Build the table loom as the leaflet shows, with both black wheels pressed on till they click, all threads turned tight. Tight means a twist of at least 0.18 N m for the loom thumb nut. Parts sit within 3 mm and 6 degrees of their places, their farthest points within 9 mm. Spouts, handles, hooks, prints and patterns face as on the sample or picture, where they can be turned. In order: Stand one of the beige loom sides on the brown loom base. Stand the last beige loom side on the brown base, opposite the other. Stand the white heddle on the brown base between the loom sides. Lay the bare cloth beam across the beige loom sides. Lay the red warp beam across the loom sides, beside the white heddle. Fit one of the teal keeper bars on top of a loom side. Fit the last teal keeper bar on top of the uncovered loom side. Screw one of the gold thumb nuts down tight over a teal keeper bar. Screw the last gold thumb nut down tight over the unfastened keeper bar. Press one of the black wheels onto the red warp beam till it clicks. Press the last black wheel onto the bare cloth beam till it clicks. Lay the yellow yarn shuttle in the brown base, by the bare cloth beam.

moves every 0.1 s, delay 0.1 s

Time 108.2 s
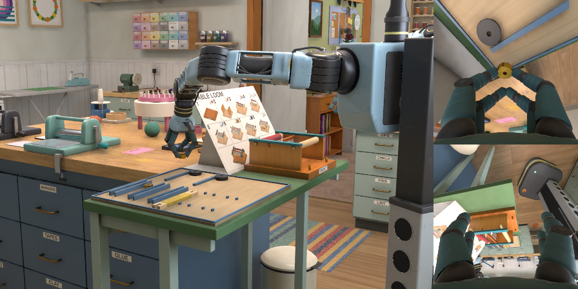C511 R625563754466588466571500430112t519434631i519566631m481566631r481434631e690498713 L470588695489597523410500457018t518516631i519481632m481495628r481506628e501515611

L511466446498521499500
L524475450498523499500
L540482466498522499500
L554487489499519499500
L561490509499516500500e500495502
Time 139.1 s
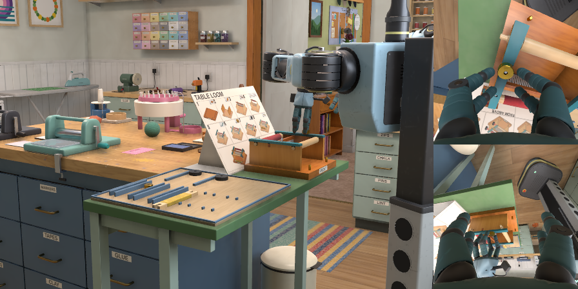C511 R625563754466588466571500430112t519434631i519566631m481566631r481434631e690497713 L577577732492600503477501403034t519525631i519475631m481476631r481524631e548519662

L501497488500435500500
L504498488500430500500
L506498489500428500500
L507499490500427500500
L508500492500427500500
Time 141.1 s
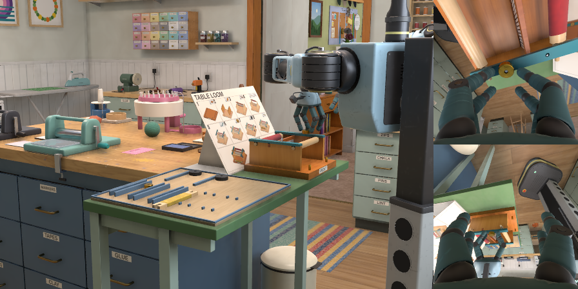C511 R625563754466588466571500430112t519434631i519566631m481566631r481434631e690497713 L585576734506600505431500572034t519525631i519475631m481475631r481525631e548520662

L489500501500427500500
L489501499500427499500e501503501
L489502496501430499500
L491503495500436500500
L493502494500450500500t500489500i500512500m500512500r500488500
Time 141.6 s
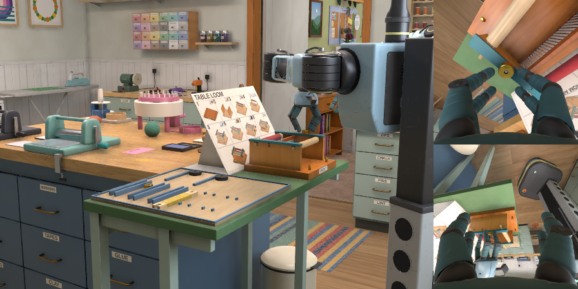C511 R625563754466588466571500430112t519434631i519566631m481566631r481434631e690498713 L580577735498600508406501465034t519525631i519475631m481475631r481525631e548520662

L496501495500467500500
L498500497500483500500t500489500i500512500m500512500r500488500
L499500498t500499499i500504498m500502499r500498499
Lt500493496i500513494m500508495r500492495
Lt500488494i500521490m500514492r500485492
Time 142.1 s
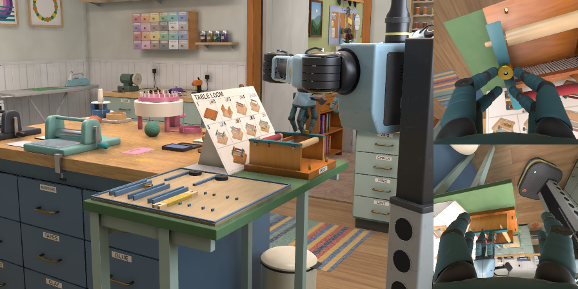C511 R625563754466588466571500430112t519434631i519566631m481566631r481434631e690498713 L578577735495600506426500432022t519519631i519481632m481486631r481514631e548520662

Lt500486494i500522490m500515492r500485492
Lt500484494i500523490m500512494r500488494
L499499498501502500500m500510496
L500499499501513500500r500491496
L502499501500527500500t500487496i500519492m500506497r500494497
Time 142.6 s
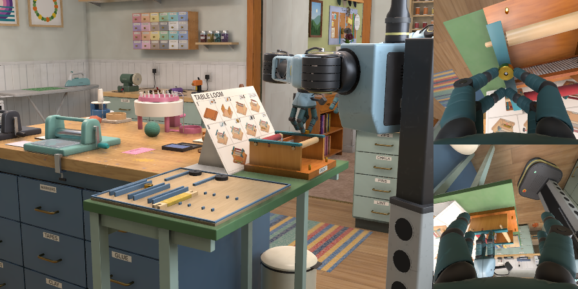C511 R625563754466588466571500430112t519434631i519566631m481566631r481434631e690498713 L578578735495600506426500433020t519518630i519482631m481494626r481506626e548520662

L505499502500544500500t500492498i500513495m500500501r500500501
L507499502500556500500t499494499i500511497m500498501r500502501
L509500500500563500500t499493498i500512496m500499500r500500501
L510500498500566500500t499491497i500514495m500502499r500497499
L510500497500566500500t500489496i500517493m500505497r500495497
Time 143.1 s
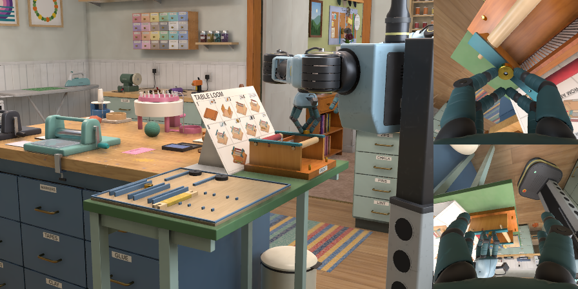C511 R625563754466588466571500430112t519434631i519566631m481566631r481434631e690498713 L581578736500600508401500488021t519519631i519481631m481493628r481508628e548520662

L509499495500567500500t500488496i500519493m500507497r500493497
L509499493501567500500t500486495i500521491m500509496r500492496
L508499491501567500500t500485494i500523490m500510495r500490495
L506499490500567500500
L504499489500567500500
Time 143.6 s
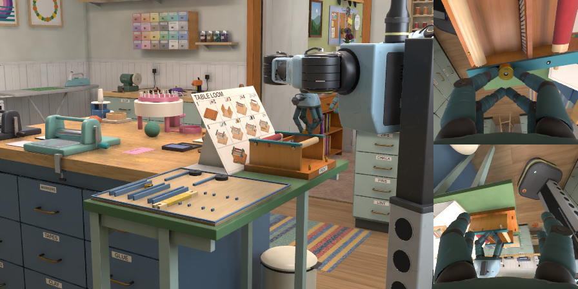C511 R625563754466588466571500430112t519434631i519566631m481566631r481434631e690498713 L585578734506600505435500576019t519518630i519483631m481494627r481506627e548521662

L503499488500567500500
L501499487500567500500
L498500487500567500500
L497500488500566500500
L496499490500561500500
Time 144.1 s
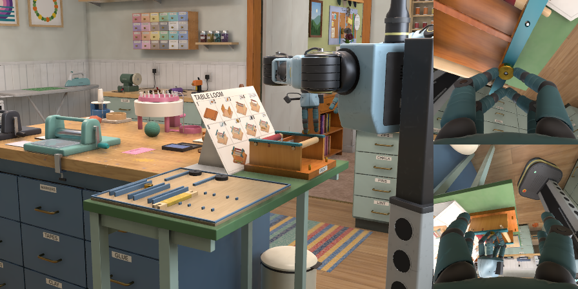C511 R625563754466588466571500430112t519434631i519566631m481566631r481434631e690497713 L586578730507600498528500596019t519518630i519483631m481494627r481506627e548522662

L495499492500553500500
L496499494500536500500
L498499496500519500500
hold
hold
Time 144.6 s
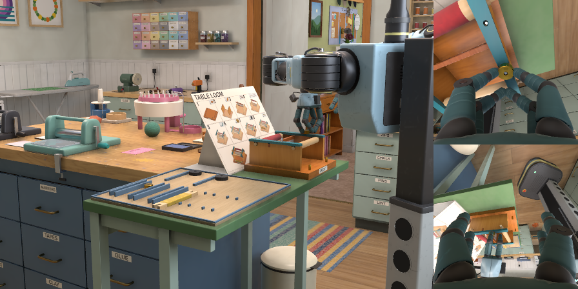C511 R625563754466588466571500430112t519434631i519566631m481566631r481434631e690498713 L584578728504600493582500558019t519518630i519482631m481494627r481506627e548521662

hold
hold
L499499497500506500500t499481492i500529485m500516491r500484491
L499499496500512500500t499480492i500531484m500517490r500483490
L498499496500517500500
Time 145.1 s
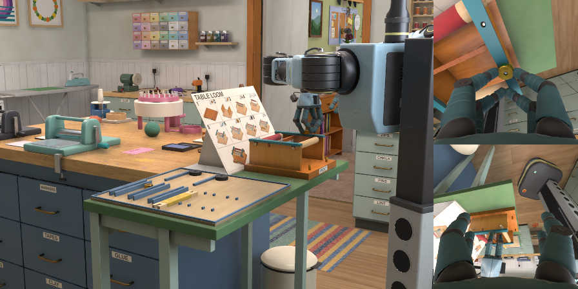C511 R625563754466588466571500430112t519434631i519566631m481566631r481434631e690497713 L584578727504600493585500553019t519517630i519483631m481494627r481505627e548521662

L498499496500519500500m500517490
L497499496500519500500
L497499497500519500500
L497499497500519500500
L497499497501520500500
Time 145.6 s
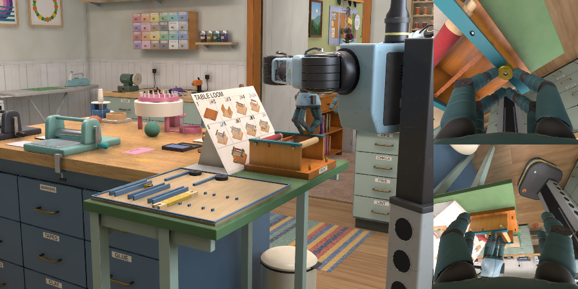C511 R625563754466588466571500430112t519434631i519566631m481566631r481434631e690497713 L582578727502600492597501525018t519517630i519482631m481495627r481505627e548521662

L497499497501520500500
L497499497501519500500
L497499498500519500500
L497499498500519500500
L497499498500519500500
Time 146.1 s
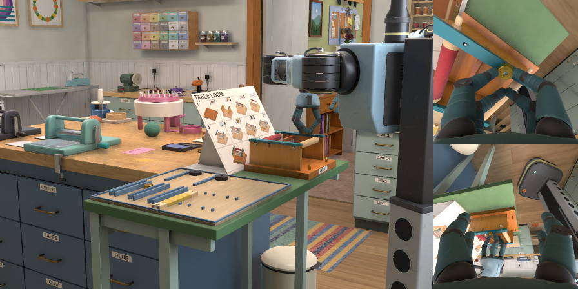C511 R625563754466588466571500430112t519434631i519566631m481566631r481434631e690497713 L581578727499600492600500500018t519517630i519482631m481495627r481505627e548521662

L497499498500520500500
L497499498500520500500
L497499499500520500500
L497499499500519500500
L497499499500519500500
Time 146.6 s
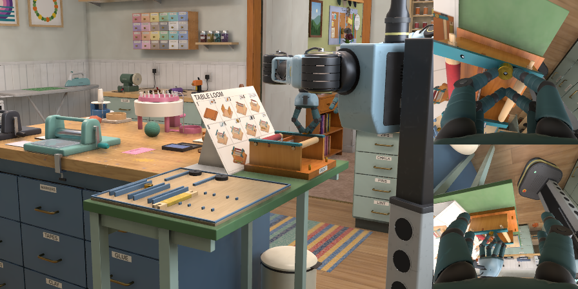C511 R625563754466588466571500430112t519434631i519566631m481566631r481434631e690498713 L580578727497600492595501468018t519517630i519482631m481495627r481505627e548521662

L497499499500519500500
L497499499501520500500
L497499500501520500500
L497499500500520500500
L497499500500520500500
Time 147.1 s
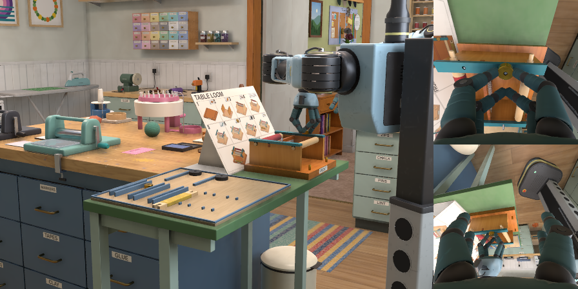C511 R625563754466588466571500430112t519434631i519566631m481566631r481434631e690498713 L579578727495600494584501445018t519517630i519483631m481495627r481505627e548520662

L497499500500519500500
L498499500500519500500
L498499500500519500500
L498499500500516500500
L498499499500512499500
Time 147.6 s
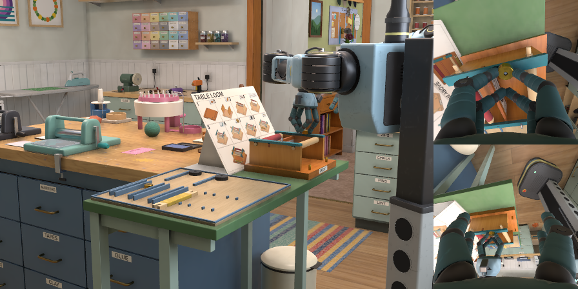C511 R625563754466588466571500430112t519434631i519566631m481566631r481434631e690498713 L578578728493600495564501423018t519517630i519483631m481495627r481505627e548520662

L499500499500508499500
L500499498500500500500
L500499498
hold
hold
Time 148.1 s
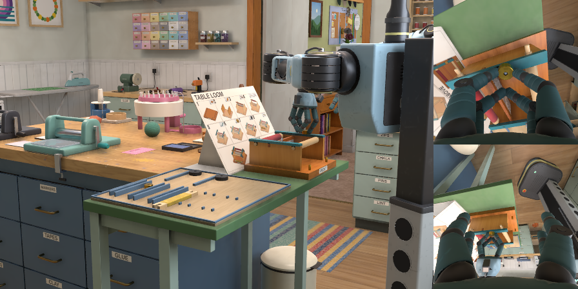C511 R625563754466588466571500430112t519434631i519566631m481566631r481434631e690498713 L578578728493600495561500421018t519517630i519483631m481495627r481505627e548520662

hold
L499499498500502500500
L499499498500503500500t500479490i499535479m500521486r500479486
L499499499500506500500t500478489i499536478r500478485
L499499499500508500500
L499499499501509500500
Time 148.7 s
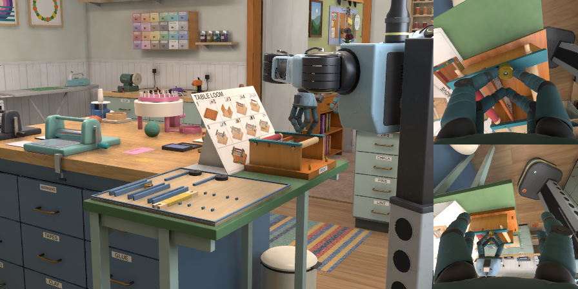C511 R625563754466588466571500430112t519434631i519566631m481566631r481434631e690498713 L577578728492600495558500419017t520516630i519483631m481495627r481505627e548520662

L499499499501509500500
hold
L499499499500504500500
hold
hold
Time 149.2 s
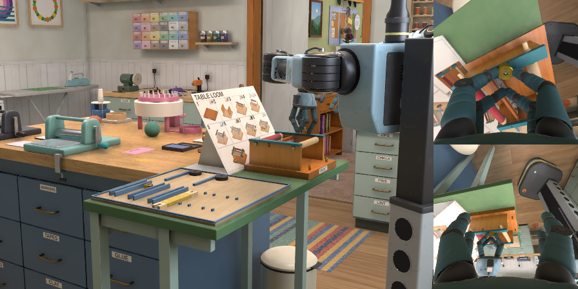C511 R625563754466588466571500430112t519434631i519566631m481566631r481434631e690498713 L577578729492600496551501414017t520516630i519483631m481495627r481505627e548520662

hold
L499499499500506499500
L499499500500513499500t499479490i500535479r500479486
L498499501500518500500
L498499501500519500500
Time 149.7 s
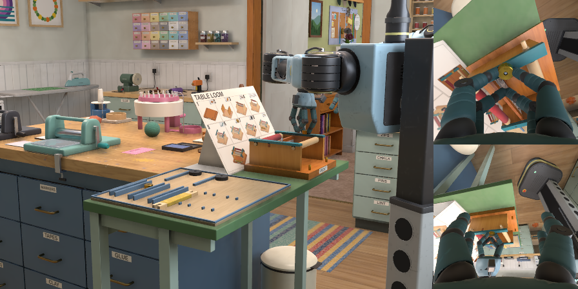C511 R625563754466588466571500430112t519434631i519566631m481566631r481434631e690498713 L577578729492600497543500410017t520516630i519483631m481495627r481505627e548520662

L499499501500520500500t499479491i500534480m500520487r500480487
L499499501500520500500
L499499501501520500500
L499499501501519500500
L499499500500515500500
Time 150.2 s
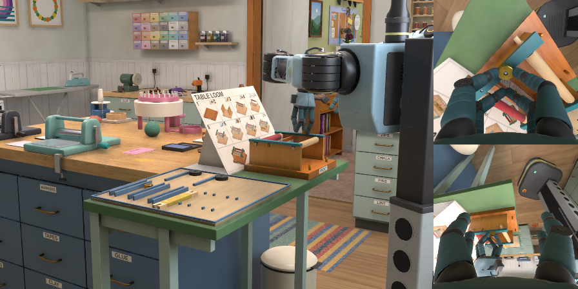C511 R625563754466588466571500430112t519434631i519566631m481566631r481434631e690498713 L577578730491600499516501401017t520516630i519483631m481495627r481505627e548520662

L500499498500498500500
hold
hold
hold
hold
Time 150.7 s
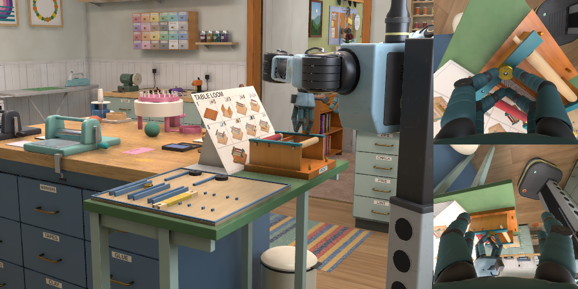C511 R625563754466588466571500430112t519434631i519566631m481566631r481434631e690498713 L577578731491600500515501401017t519517630i519483631m481495627r481505627e548520662

L499499498500502500500
L499499498500504500500t499478490i501536478m500521486r500479486
L499499499500507500500
L499499499500509500500
L499499500500511500500
L500499500501511500500
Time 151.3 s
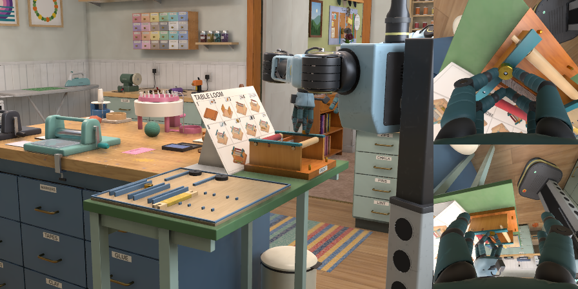C511 R625563754466588466571500430112t519434631i519566631m481566631r481434631e690498713 L577578731491600500509501400017t519516630i519483631m481495627r481505627e548520662

L500499499
hold
hold
hold
L499499497500494500500t499488496i501520492m500512494r500488494
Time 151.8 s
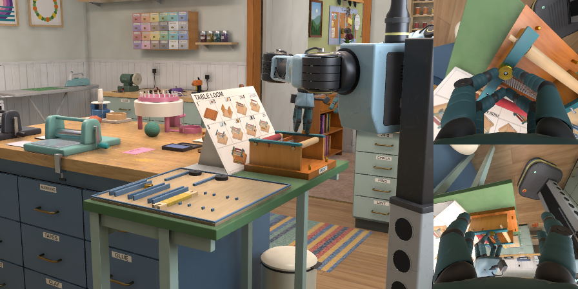C511 R625563754466588466571500430112t519434631i519566631m481566631r481434631e690498713 L577578731491600501500501400017t519517630i519483631m481495627r481505627e547520661

L500499496500486500500t500500499i500501500m500500501r500501500
L500499495500484500500t500502500i500498500m500498500r500502500
L500500496500487500500t500504500i500496500m500496500r500504500
L499500497500492499500t500510500i500491499m500486501r500513501
L499498498t500503501i500498500m500492502r500508502
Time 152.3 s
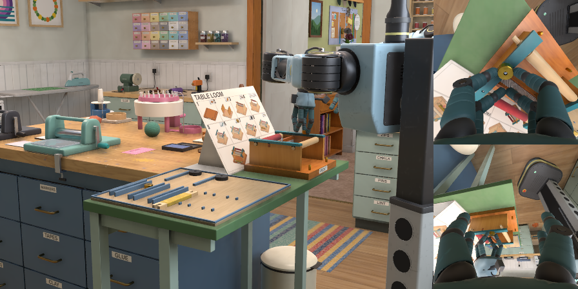C511 R625563754466588466571500430112t519434631i519566631m481566631r481434631e690498713 L577578730491600500517501401025t519520630i519479631m481492627r481509627e548520662

L499492498500495499500t499507501i500493500m500484503r500516503
L497485496500493499500m500488502r500512502
L488484488500490499500m500489502r500511502
L476487478500487499500
L462494467500479498500m500496501
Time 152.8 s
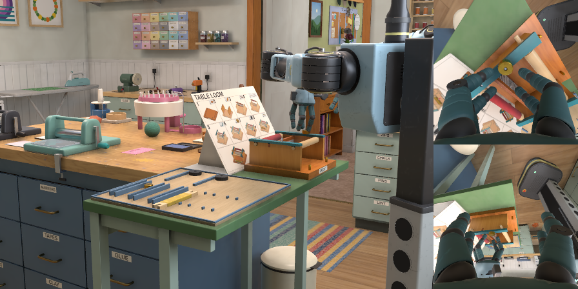C511 R625563754466588466571500430112t519434631i519566631m481566631r481434631e690498713 L575574729492600499527501404040t519528631i519472631m481474631r481526631e542518660

L453498460500471497500r500502500
L447501456500467496500
L446503454499468496500
L446504453498469497500
L446504453498470497500
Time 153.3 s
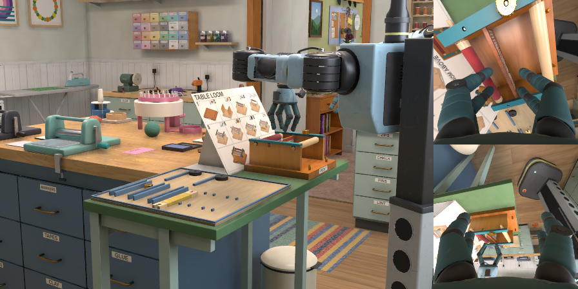C511 R625563754466588466571500430112t519434631i519566631m481566631r481434631e690498713 L557573714497600498560500420041t519529631i519471631m481471631r481529631e522518647

L445505453497471498500
L444505454497471498500
L444506454497471498500
L444507455496471498500
L444507455496471498500
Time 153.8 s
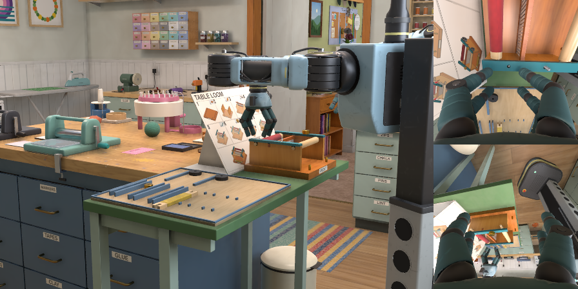C511 R625563754466588466571500430112t519434631i519566631m481566631r481434631e690498713 L534575696502600495588496452041t519529631i519471631m481471631r481529631e506520626

L443507456496471498500
L443508457496471499500
L443508457495471499500
L443509458495471499500
L443509459495471499500
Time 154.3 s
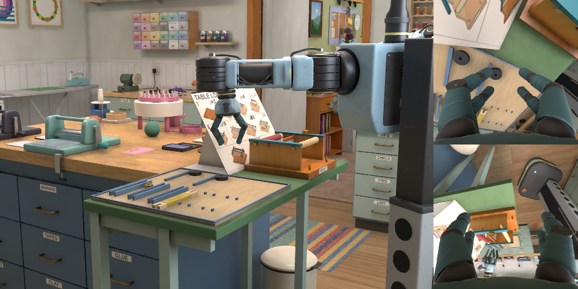C511 R625563754466588466571500430112t519434631i519566631m481566631r481434631e690498713 L507579676509599492600491498041t519529631i519471631m481471631r481529631e499522602

L443510460495471500500e499499472
L443510460495471500500e500499478
L443511461494472500500e500499486
L443511461494472500500
L443512462493471500500
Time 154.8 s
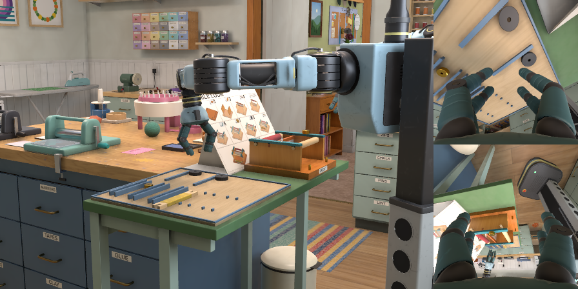C511 R625563753466588466571500430112t519434631i519566631m481566631r481434631e690498713 L485583661514598490593490536041t519529631i519471631m481471631r481529631e499522593

L443512463493469501500
L447512465492469501500
L453512468492470501500
L462512474494478501500
L470514479496486502500
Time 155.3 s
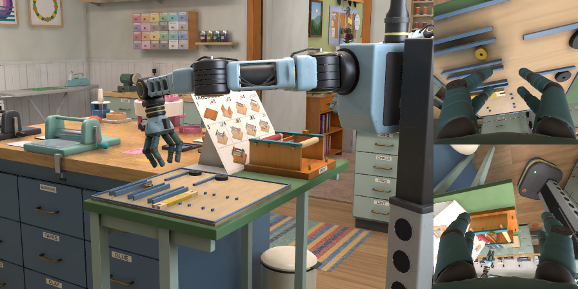C511 R625563753466588466571500430112t519434631i519566631m481566631r481434631e690498713 L461588645520597487568495574041t519529631i519471631m481471631r481529631e499523594

L482514487498492502500
L492514494498495501500
L498509498499497501500
L500505500499498501500
L501501500
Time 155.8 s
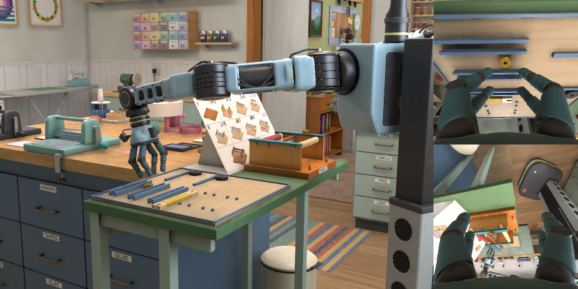C511 R625563753466588466571500430112t519434631i519566631m481566631r481434631e690498713 L453594640522597486556499583041t519529631i519471631m481471631r481529631e499526599

hold
hold
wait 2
L502499500
L503499501
hold
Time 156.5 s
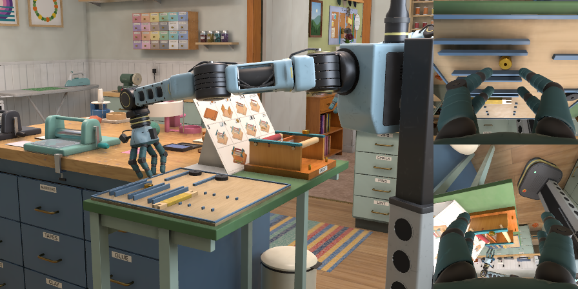C511 R625563753466588466571500430112t519434631i519566631m481566631r481434631e690498713 L453595640521597486555500583041t519529631i519471631m481471631r481529631e499526599

hold
hold
L502499499
L503501498
L503503497
L504504497
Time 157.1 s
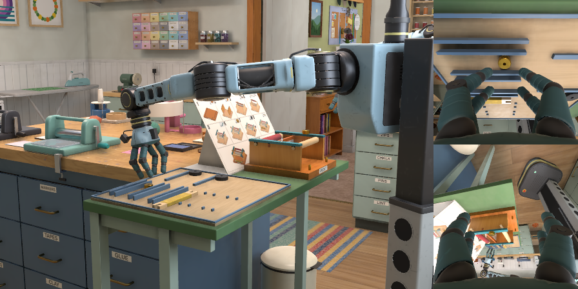C511 R625563753466588466571500430112t519434631i519566631m481566631r481434631e690498713 L454595640521597486555500583041t519529631i519471631m481471631r481529631e499526599

L504505497
L504505497
L503506497
L502506498
L502506499
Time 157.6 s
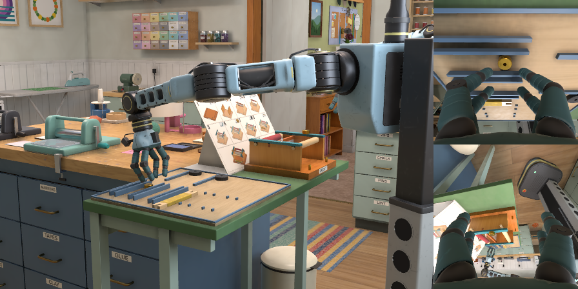C511 R625563753466588466571500430112t519434631i519566631m481566631r481434631e690498713 L454597639521597486555500583041t519529631i519471631m481471631r481529631e499527598

L501506500
L501506500
L501507499
L502507499
L502507499
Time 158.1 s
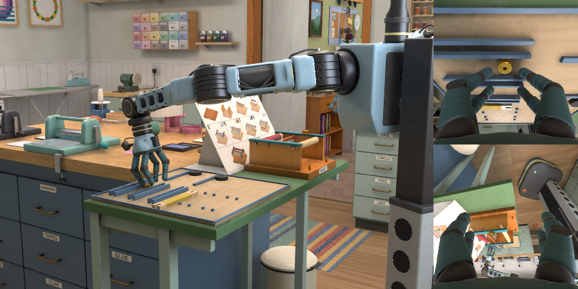C511 R625563753466588466571500430112t519434631i519566631m481566631r481434631e690498713 L454601639521597486555500583041t519529631i519471631m481471631r481529631e499528598

L502506500
L501503500
hold
hold
Lt500499500i500501500m500502500r500499500
L501500498t500488500i500512500m500512500r500488500
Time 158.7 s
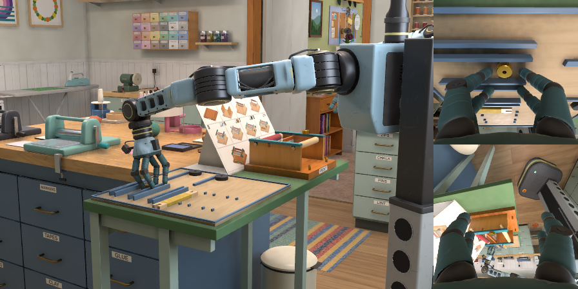C511 R625563753466588466571500430112t519434631i519566631m481566631r481434631e690498713 L455603640521597486555500583041t519529631i519471631m481471631r481529631e500529599

Lm500512500
Lt500488500i500512500m500513500r500488500
Lt500494500i500511500m500506500r500489500
Lt500500499i500500499m500506499r500495500
Lm500505500r500495500
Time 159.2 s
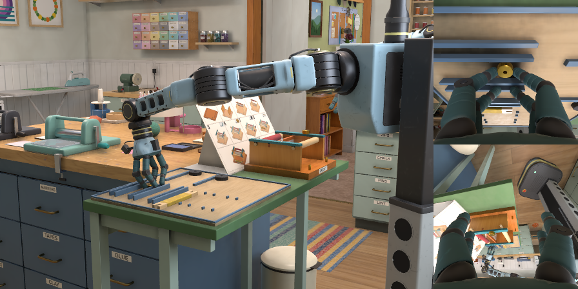C511 R625563753466588466571500430112t519434631i519566631m481566631r481434631e690498713 L454603639521597486555500583021t518518632i519481632m481485631r481514631e500529599

Lt500493498i500509497m500506498r500496498
Lt500487496i500518494m500513494r500488494
Lt500482494i500526490m500519490r500482490
Lt500483493i500527489m500517491r500484491
Lm500513493
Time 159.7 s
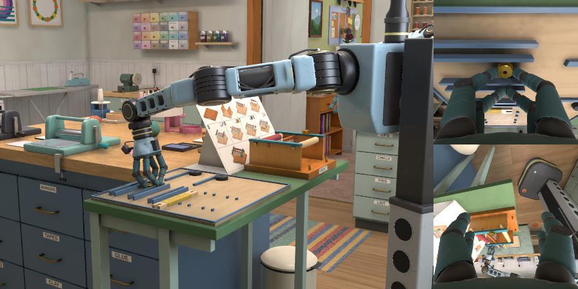C511 R625563753466588466571500430112t519434631i519566631m481566631r481434631e690498713 L454603639521597486555500583019t518516631i519482631m481495628r481506628e500529599

Lr500487494
Lt500488496i500519493m500507497r500493497
Lt500492498i500514496m500501500r500499500
Li500514495
Lm500502499
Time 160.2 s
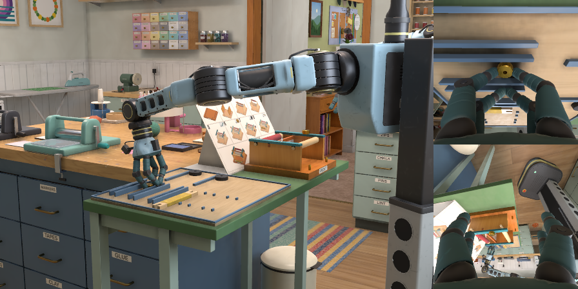C511 R625563753466588466571500430112t519434631i519566631m481566631r481434631e690498713 L454603639521597486555500583019t518517631i519481632m481494629r481507628e500529599

L502500499500499500500
hold
hold
hold
L503493501500498500500
L507486503500495501500
